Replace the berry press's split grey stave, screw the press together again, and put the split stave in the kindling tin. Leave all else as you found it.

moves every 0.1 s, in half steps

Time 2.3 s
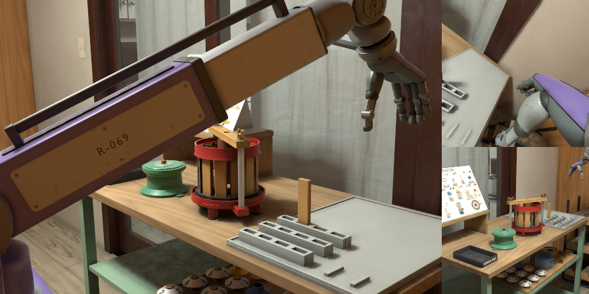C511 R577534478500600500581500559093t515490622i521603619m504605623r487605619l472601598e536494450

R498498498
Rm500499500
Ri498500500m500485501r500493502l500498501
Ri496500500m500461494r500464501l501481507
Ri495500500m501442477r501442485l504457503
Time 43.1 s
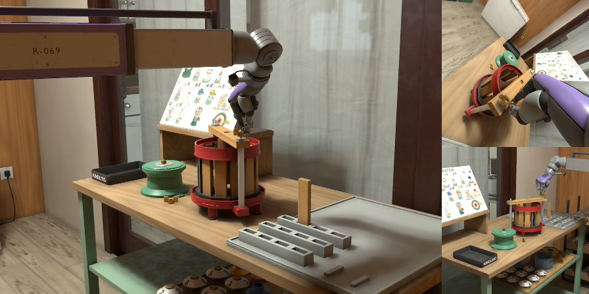C511 R516550564518598511446500584000t516544621i517560622m506536580r492528566l483530558e503500525

R498488498m501499496r500500497l500501499
R498480498
R498478498
R500478498t501514494i501486496m500499496r499501498
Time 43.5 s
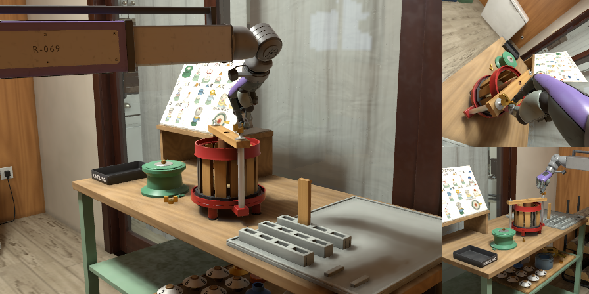C511 R516547564518598511446500584000t516545621i517561622m507536579r492528565l483531557e503498525

R500482498
R500488498
Rm500499496
hold
hold
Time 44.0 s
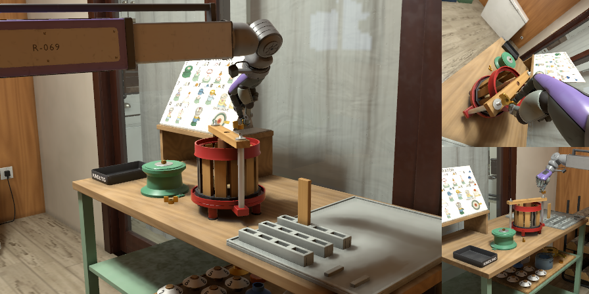C511 R516545564518598511446500584000t516545621i516561622m506535575r492529564l483531557e503496525

R497492496500504500500m501499497
R493484493500510502500
R484478484500524502500
R475478472500540502500m500499498
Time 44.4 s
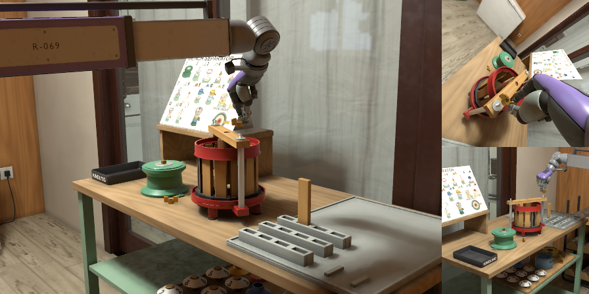C511 R515543563518598509453500588000t516545621i516561622m507535573r492529564l483531557e501494523

R467490463500552502500
R463504461500560502500
R461522458499562504500m500499498
R461536458499564504500
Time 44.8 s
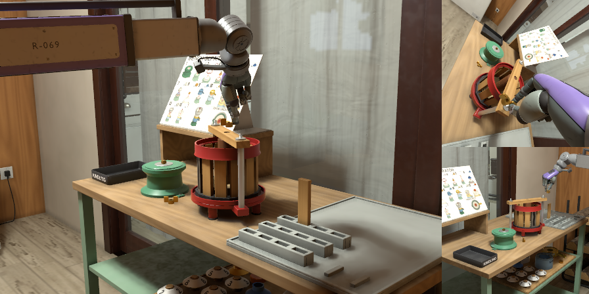C511 R508544556518598502490500599000t516545621i516561622m507534572r492529564l483531557e484495515

R465554461499558504500
R470570468500552502500
R477590475500538500500
R484610482500526500500
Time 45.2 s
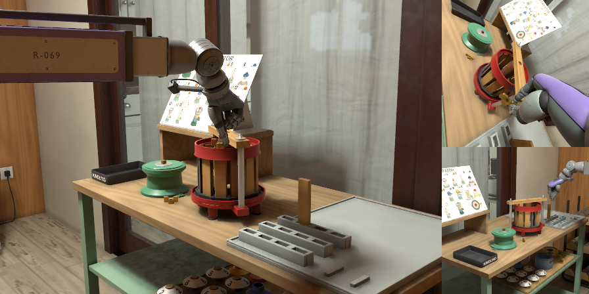C511 R502558549515599496525500597000t516545621i516561622m507534572r492529564l483531557e470506510

R491624489500516500500
R495632493500510500500
R495634495500506500500
R495630495500504500500
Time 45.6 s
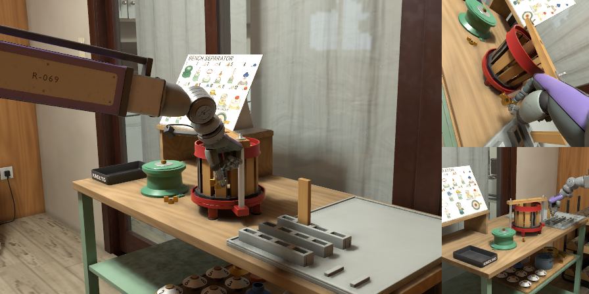C511 R501583547515599495534500594000t516545621i516561622m507534572r492529564l483531557e468527509

R497618496500504500500
R497600496
R498570498500502500500
R498546498
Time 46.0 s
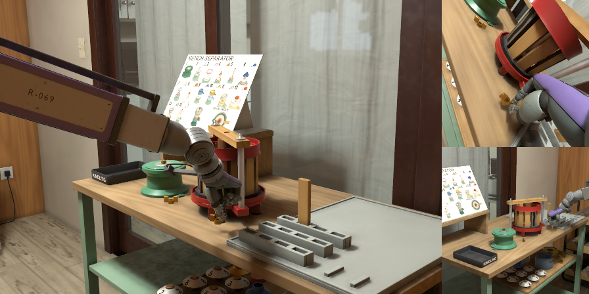C511 R501604547514599495535500593000t516545621i516561622m507534572r492529564l483531557e468544510

R500524498
R500514498
hold
hold
